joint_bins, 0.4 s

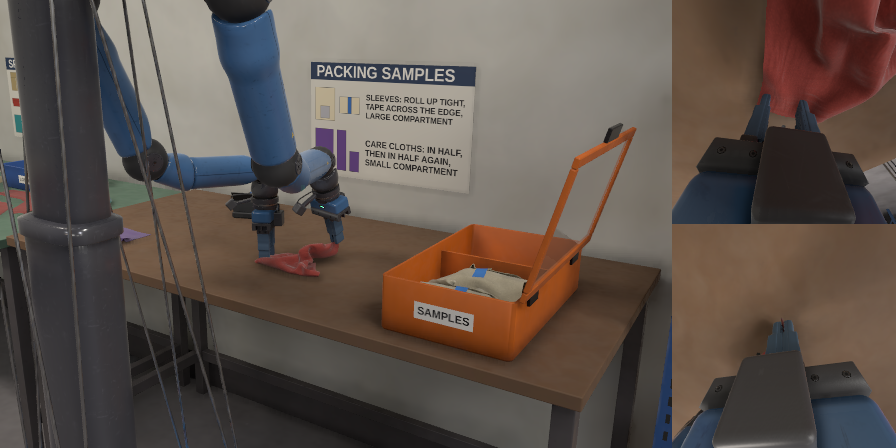R joints -19 23 65 -7 -69 31, 618 -58 54, 34 -1 -94, -17 -98 -5, 3. L joints -17 15 71 0 -86 -49, 508 88 14, 1 0 -100, -91 -41 -1, 38. Torso joints 792. Base. Camera -800 -984 560, 81 53 -27, 55 -84 0

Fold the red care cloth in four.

128 128 128 128 128 128 2 128 128 127 128 128 126 84 128 128 128 128
